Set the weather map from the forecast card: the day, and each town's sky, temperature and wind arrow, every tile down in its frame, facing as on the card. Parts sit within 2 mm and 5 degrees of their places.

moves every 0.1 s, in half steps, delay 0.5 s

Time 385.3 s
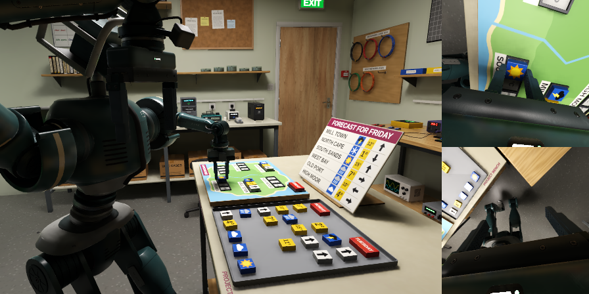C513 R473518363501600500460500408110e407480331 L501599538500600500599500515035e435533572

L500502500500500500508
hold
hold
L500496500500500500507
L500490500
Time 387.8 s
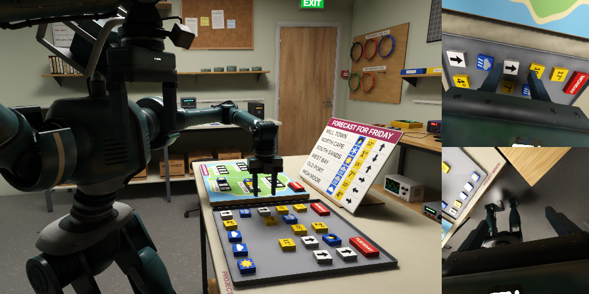C513 R473518363501600499460500408110e407480331 L539592470500600501600500509050e509528542

L528528457
L515520481498502498500
L505514495
hold
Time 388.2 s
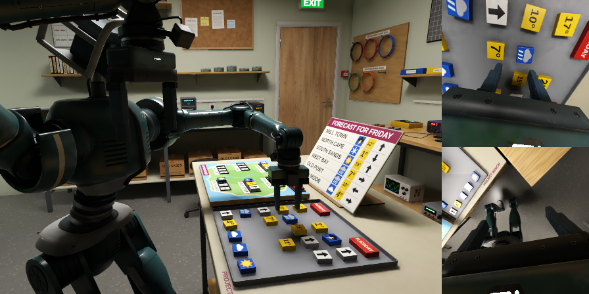C513 R473518363501600500460500408110e407480332 L552594446500600501600500507050e522528517

L502502500500500500500
hold
hold
L500506500
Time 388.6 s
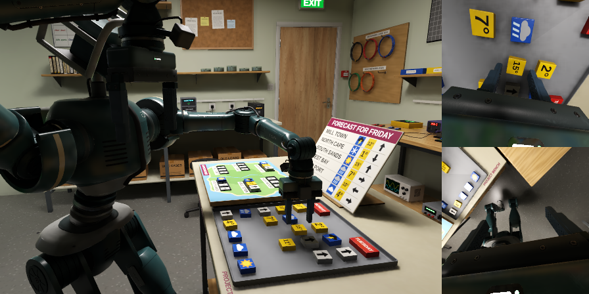C513 R473518363501600500460500408110e407480332 L557599438500600500600500506050e525532504

L500512500500498500500
L500518500
L500520500500498500495
L500518500
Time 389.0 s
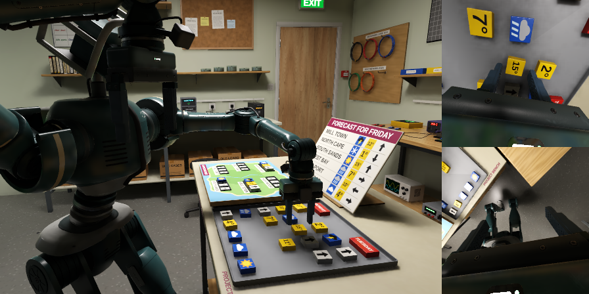C513 R473518363501600500460500408110e407480332 L557600438500600500600500506050e525532504

L500512500
L500506500
hold
L500500500500500500482
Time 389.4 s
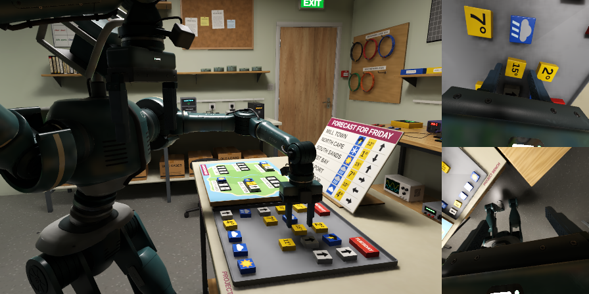C513 R473518363501600500460500408110e407480332 L557603438500600500600500507050e525533504

hold
hold
hold
hold
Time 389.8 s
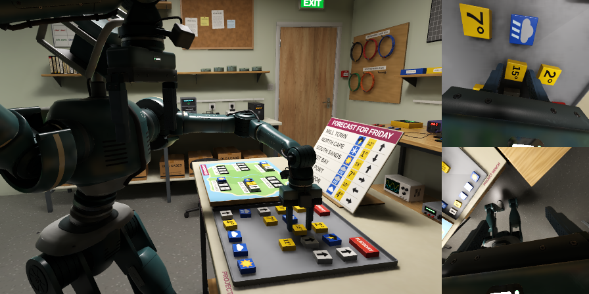C513 R473518363501600500460500408110e407480332 L557605438500600500600500508045e525534503

hold
L500490500
L500480500
L499466504
L494456509
L481454529
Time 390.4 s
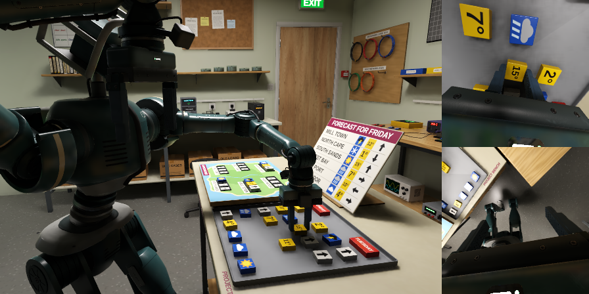C513 R473518363501600500460500408110e407480332 L557605437500600500600500507035e525534503

L470458551500498500500
L453472580
L440484601500498502500
L432496612500498502500e452494614
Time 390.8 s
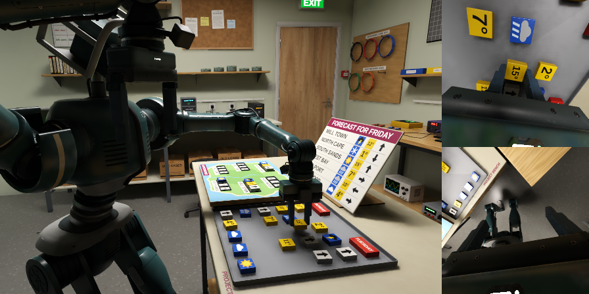C513 R473518363501600500460500408110e407480332 L557600438500600500600500508035e525533504

L429500613e439496613
L429502615502496500500e425502614
L428504617e412504609
L428504617502496502500
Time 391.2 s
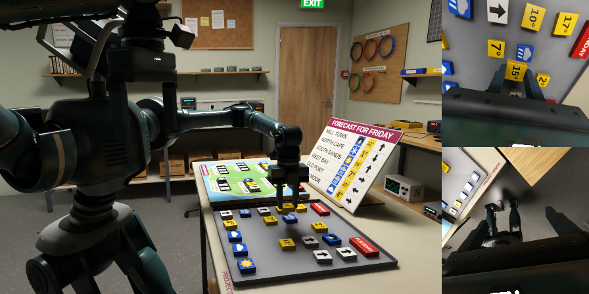C513 R473518363501600500460500408110e407480332 L549592451501600500600499509035e522528517

L429502615
L428502617500498502500
L428502617
L428502617502498500500
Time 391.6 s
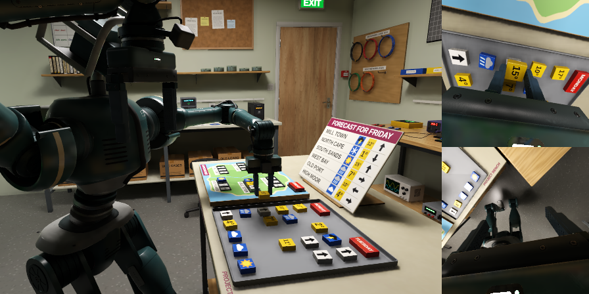C513 R473518363501600500460500408110e407479331 L534591476501600500599499511035e509528543

L432504612502496500500e346514537
L441510595e364510521
L454514576e392508506
L471516549
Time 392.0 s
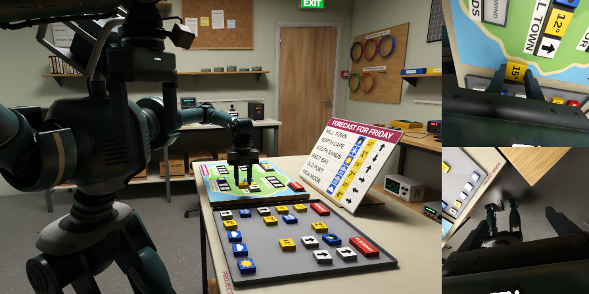C513 R473518363501600500460500408110e407480331 L519592501500600499599500513035e484530563

L486516524
L496516509
L500510502500498500500
L500504500
